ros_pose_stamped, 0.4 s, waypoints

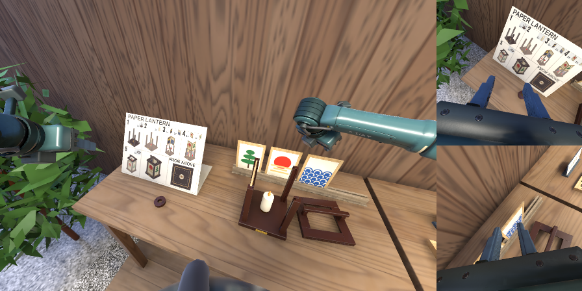R 513 -413 277, 26 -64 -72, -93 -37 0, 29. L 482 311 354, 70 1 -71, 0 -100 0, 52. Base. Camera 115 -10 608, 79 -9 -60, -11 -99 0
right_pose: {position: {x: 0.5133, y: -0.4135, z: 0.2774}, orientation: {x: 0.768, y: -0.520, z: 0.310, w: 0.208}}
right_gripper: {position: 0.0290}
left_pose: {position: {x: 0.4815, y: 0.3114, z: 0.3539}, orientation: {x: -0.925, y: -0.001, z: -0.380, w: 0.003}}
left_gripper: {position: 0.0524}
base: {forward: 0.0000, left: 0.0000, turn_left: 0.000}

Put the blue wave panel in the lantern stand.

right_pose: {position: {x: 0.5241, y: -0.4513, z: 0.2465}, orientation: {x: 0.626, y: -0.685, z: 0.250, w: 0.275}}
left_pose: {position: {x: 0.4816, y: 0.3115, z: 0.3538}, orientation: {x: -0.925, y: -0.001, z: -0.380, w: 0.003}}
base: {forward: 0.0000, left: -0.0001, turn_left: 0.000}
